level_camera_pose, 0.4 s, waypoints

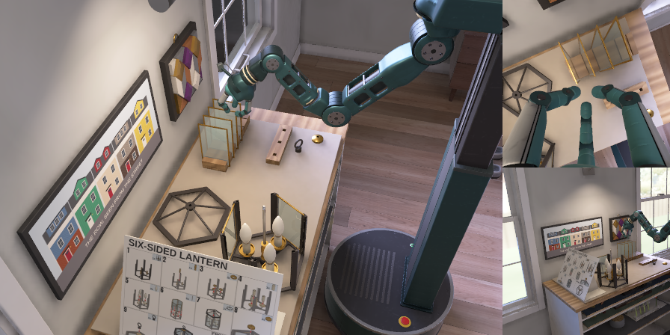R -87 1016 1267, -26 94 24, 92 17 36, 21, tips 0 -19 152, 16 9 153, -16 9 153. Base. Camera 2116, -2 71 70, 100 3 0
R478754567474594524592517536021t500500500i500500500m500500500 B500500500

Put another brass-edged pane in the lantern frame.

R470758599469594512593527525021
